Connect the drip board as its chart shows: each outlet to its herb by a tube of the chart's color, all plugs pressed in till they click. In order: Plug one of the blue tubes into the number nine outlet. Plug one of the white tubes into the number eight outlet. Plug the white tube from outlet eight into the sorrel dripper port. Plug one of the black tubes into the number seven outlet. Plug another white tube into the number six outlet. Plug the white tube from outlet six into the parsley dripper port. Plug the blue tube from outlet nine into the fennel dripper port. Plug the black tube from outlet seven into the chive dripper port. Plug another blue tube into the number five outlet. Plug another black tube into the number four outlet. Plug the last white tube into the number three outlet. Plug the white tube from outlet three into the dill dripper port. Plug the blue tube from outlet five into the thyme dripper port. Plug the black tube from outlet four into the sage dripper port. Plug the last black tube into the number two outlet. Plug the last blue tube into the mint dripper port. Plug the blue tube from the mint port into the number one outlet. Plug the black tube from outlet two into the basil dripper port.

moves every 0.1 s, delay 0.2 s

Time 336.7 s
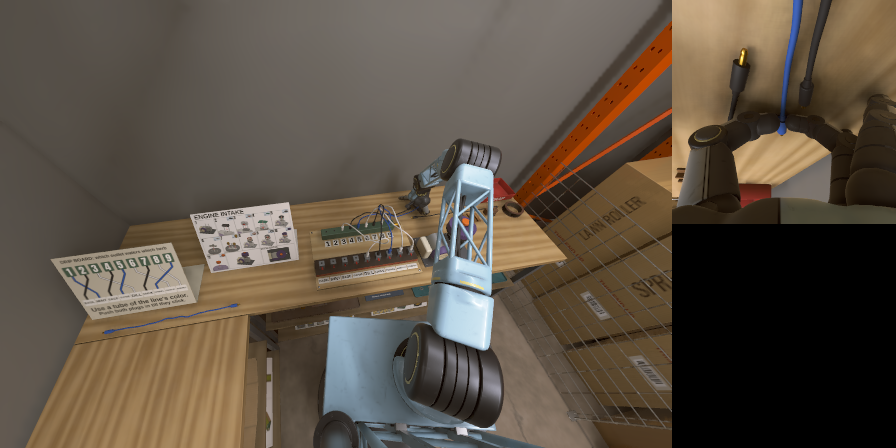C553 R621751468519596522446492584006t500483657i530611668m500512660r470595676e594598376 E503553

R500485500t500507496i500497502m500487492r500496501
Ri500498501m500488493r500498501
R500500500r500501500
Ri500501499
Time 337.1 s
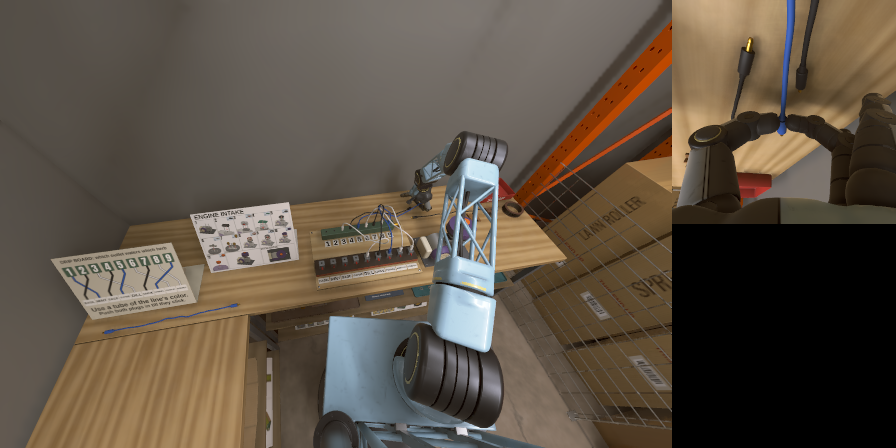C553 R621743468520596521446492584006t500483657i530607671m500512660r470593677e593593375 E503553

R500498499i500498501
R499489494
R497477487500501500500i500496502
R495462479t500508496m500487492r500501499
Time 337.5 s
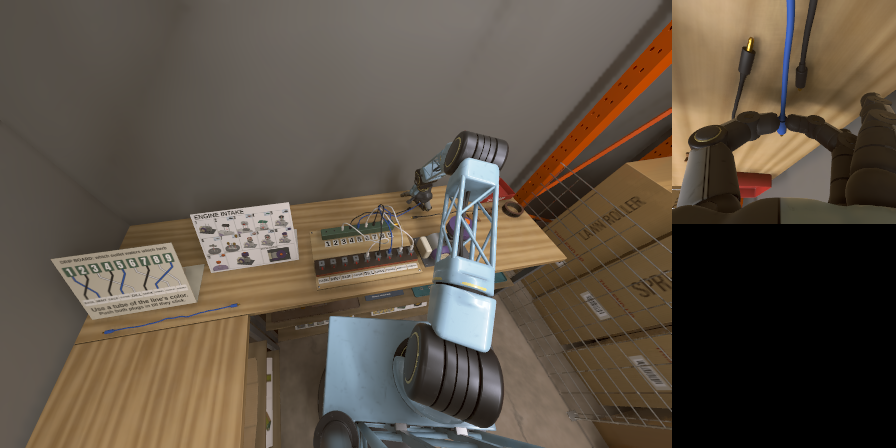C553 R621743468520596521446493584006t500483657i530606671m500512660r470594677e593592375 E503553

R493453473i500497501
R491446470i500497501e500445473
R488443469t500509495i500497501m500484491
R484443469t500511494i500496502m500482489
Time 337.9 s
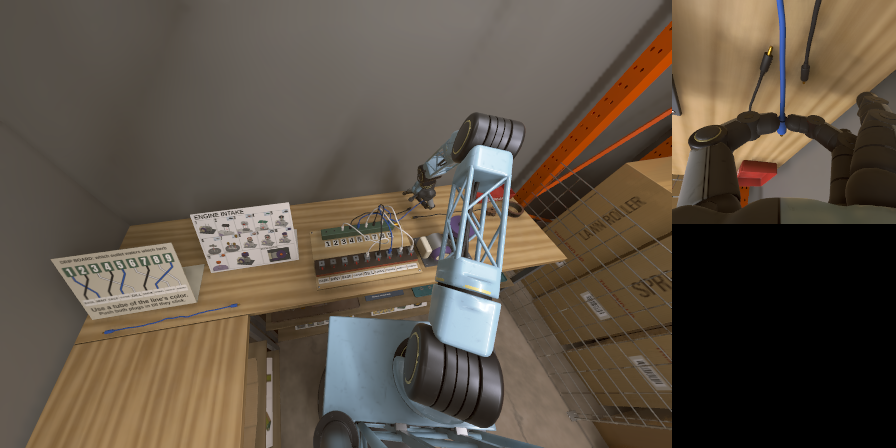C553 R619728460520596522447492584006t500483657i530601674m500512660r470594676e591575369 E503553

R480443471t500513493i500496502m500480487
R477443473t500514492m500477485
R475443474t500515491m500475483
R472444476
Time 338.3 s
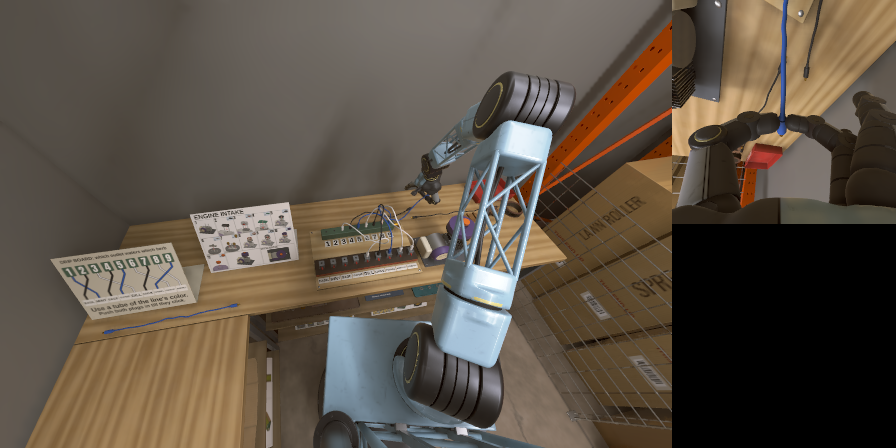C553 R613703446520595522447492584006t500483657i530597676m500512660r470595676e587551354 E503553

R468445478t500516490i500499500m500474482
R465448479e478465463
R461451478498497499500e475468464
R454457478498486494500
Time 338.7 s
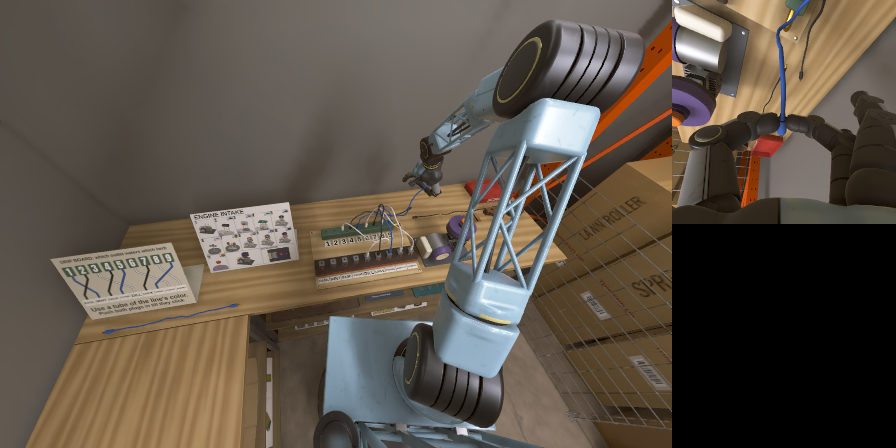C553 R601679436520595522447492584006t500483658i530595676m500512660r470595676e580532338 E503553

R451464478499476489500
R451473479498470485500
R453480481498469483500
R456487484497469482500
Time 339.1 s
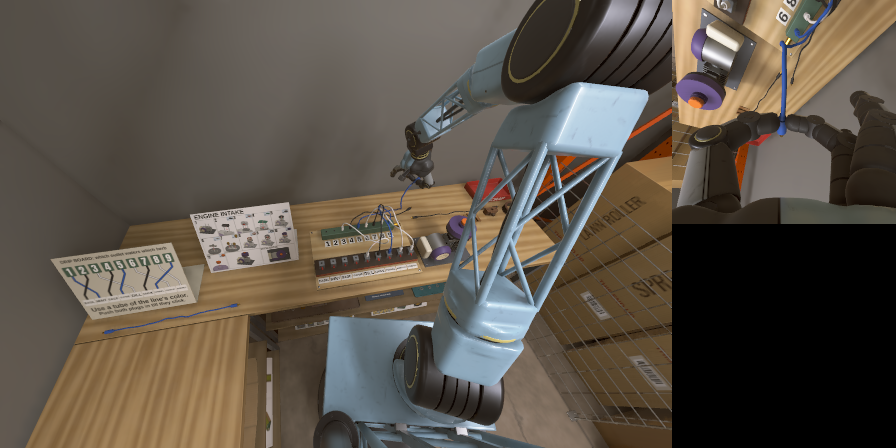C553 R582660426524594526431498572006t500483658i530594676m500512660r470595676e567518321 E503553

R458492485496469481500
R460496485495470480500
R462498485495471479500
R463501486494472478500
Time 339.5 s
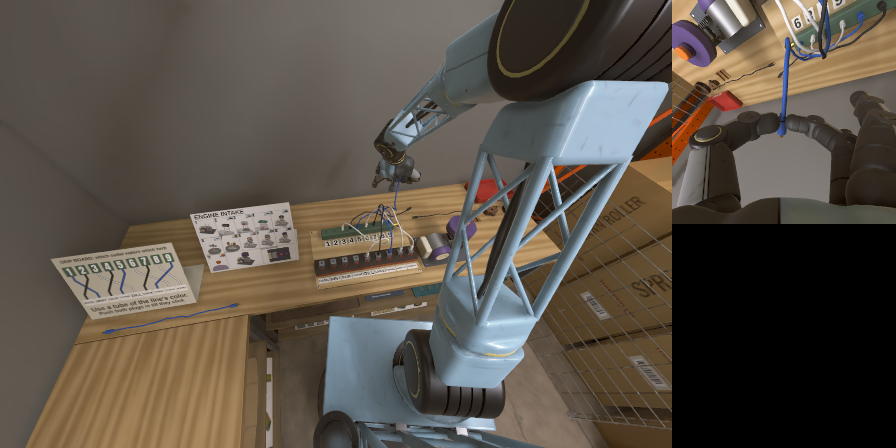C553 R563653419534587536408522532005t500483658i530594676m500511660r470595676e555513311 E503553

R464503486494473477500
R466507485493474476500
R468510483492475476500
R471514482491476475500
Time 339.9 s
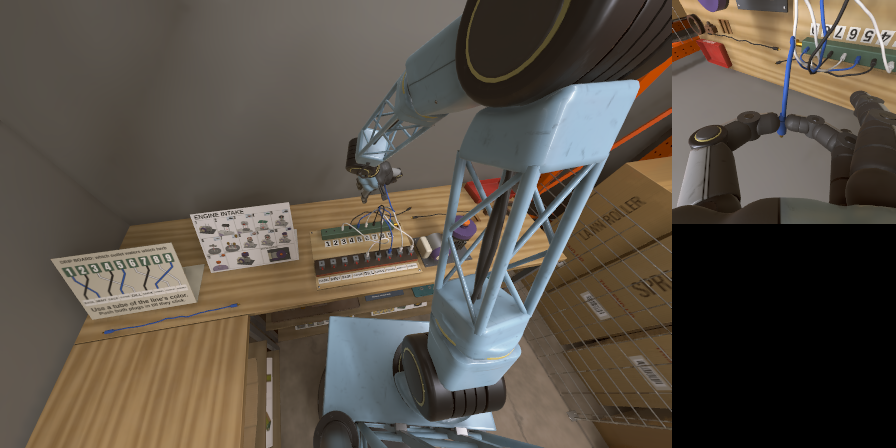C553 R547653413543578546416553489005t500483658i530595676m500511660r470595676e547512309 E503553

R473518482491476474500
R477522481490477474500
R480525481490479473500
R485528481489480472500
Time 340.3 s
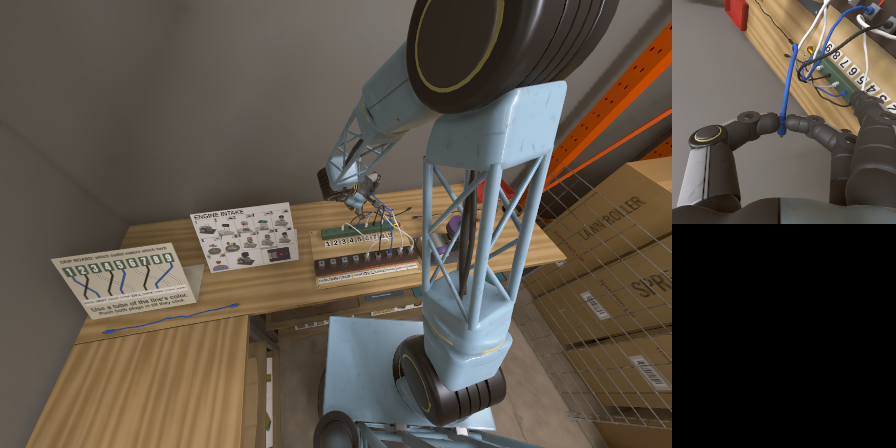C553 R533660404551565556459576450005t500483658i530595676m500511660r470595676e534518317 E503553

R488531481489481472500
R492534481488482471500
R495536481488484470500
R497537481488485471500
